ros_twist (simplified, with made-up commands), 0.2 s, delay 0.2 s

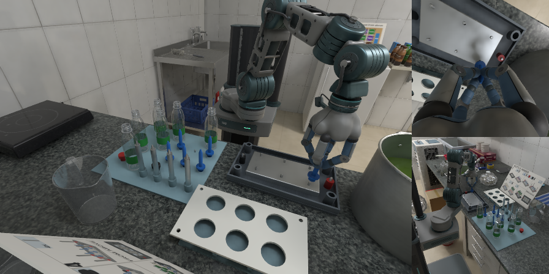R 456 350 128, 0 0 -100, 37 93 0, 6, tips 0 -12 157, 13 0 157, 0 13 157, -12 0 157. Base. Camera 978 228 484, -77 -32 -55, -39 92 1

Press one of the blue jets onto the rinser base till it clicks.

twist: {linear: {x: 0.001, y: -0.003, z: -0.004}, angular: {x: 0.00, y: 0.00, z: -0.02}}
gripper: {position: 0.000}
thumb: {thumb_x: 0.000, thumb_y: 0.000, thumb_z: 0.000}
index: {index_x: 0.000, index_y: 0.000, index_z: 0.000}
middle: {middle_x: 0.000, middle_y: 0.000, middle_z: 0.000}
ring: {ring_x: 0.000, ring_y: 0.000, ring_z: 0.000}
cmd_vel: {linear: {x: 0.000, y: 0.000}, angular: {z: 0.00}}
